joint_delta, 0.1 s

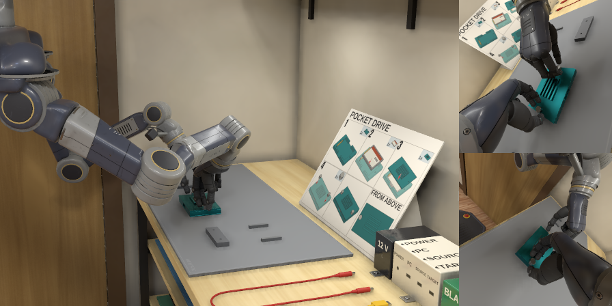R joints 21 63 -72 66 91 -78 -66, 502 -13 39, -1 -1 -100, -23 97 -1, 20, tips 15 30 124, 23 65 125, 6 65 125, -10 40 66, -22 39 59. L joints 35 30 -51 101 33 -81 -10, 500 109 41, 0 0 -100, -81 58 0, 23, tips 15 -28 124, 24 -66 125, 6 -65 125, -10 -41 66, -21 -39 59. Torso joints 587. Base. Camera 110 -1536 575, 28 93 -25, 96 -29 0

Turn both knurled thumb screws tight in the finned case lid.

R421545501370570394275503t500498501i500501500m500501500r500500500l500500500 L451464496540316479730501t500500500i500500500r500500500l501500500 B500500500
